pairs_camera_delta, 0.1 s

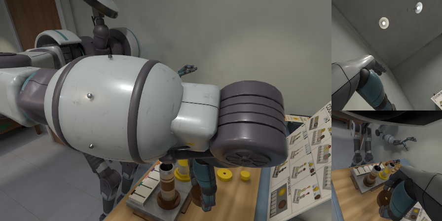R 83 178 421, 5 92 39, -3 -39 92, 46, tips 22 24 153, 34 90 155, 9 90 154. L 160 -170 1094, 87 17 -47, 8 88 48, 119, tips 21 14 152, 30 -130 154, 6 -130 154. Base. Camera 543, -5 -91 -40

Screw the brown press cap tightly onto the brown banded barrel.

R: position x=-22 y=-32 z=+22 rotation rx=+0.2 ry=-4.8 rz=-1.5 grip=-15 thumb thumb_x=+1 thumb_y=+14 thumb_z=-2 index index_x=-1 index_y=-8 index_z=-1 middle middle_x=+0 middle_y=-8 middle_z=-2 | L: position x=+0 y=+0 z=+0 rotation rx=+0.0 ry=-0.1 rz=+0.0 thumb thumb_x=+0 thumb_y=+0 thumb_z=+0 index index_x=+0 index_y=+0 index_z=+0 middle middle_x=+0 middle_y=+0 middle_z=+0 | base forward=+0 left=+0 turn_left=+0.0
